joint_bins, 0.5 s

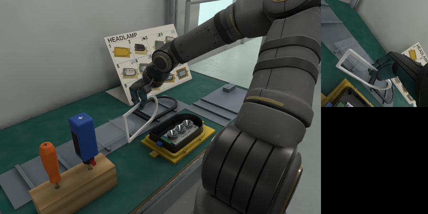R joints 86 43 67 114 -60 21 9, 483 -181 123, 0 -7 -100, 100 6 0, 0, tips 13 38 103, 20 43 105, 5 39 104. Torso joints 562. Base. Camera -10 244 507, 59 -62 -51, -72 -69 1

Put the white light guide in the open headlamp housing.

143 125 153 124 145 147 114 0 128 128 128 128 128 128 128 128 128 128 128 128 128
